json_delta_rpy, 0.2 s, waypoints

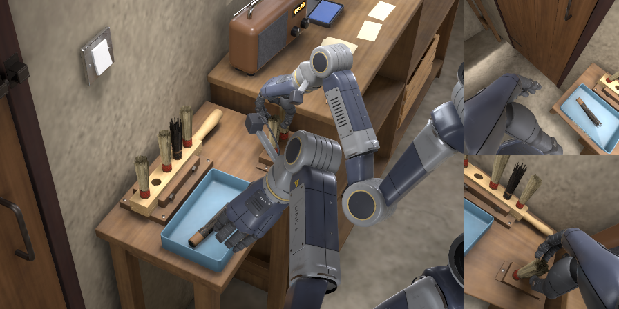R 495 -344 136, 0 0 -100, 96 -28 0, 30, tips 15 24 124, 24 69 125, 6 69 126, -10 41 66, -22 40 60. L 472 62 286, 15 -56 -81, -61 -70 37, 96, tips 15 12 123, 21 -106 124, 4 -106 125, -13 -107 122, -28 -104 102. Camera 291 884 1264, 17 -69 -71, -97 -24 0

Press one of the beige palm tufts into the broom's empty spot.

{"right": {"position": {"x": -0.5, "y": -0.3, "z": -11.9}, "rotation": {"roll": -0.1, "pitch": -0.1, "yaw": -0.1}, "grip": 0.16, "thumb": {"thumb_x": 0.0, "thumb_y": 6.4, "thumb_z": -0.1}, "index": {"index_x": 0.0, "index_y": -7.7, "index_z": -0.1}, "middle": {"middle_x": 0.0, "middle_y": -6.1, "middle_z": 0.0}, "little": {"little_x": 0.4, "little_y": 0.0, "little_z": -0.3}}, "left": {"position": {"x": -0.3, "y": 0.3, "z": 0.0}, "rotation": {"roll": 0.0, "pitch": -0.1, "yaw": 0.0}}}
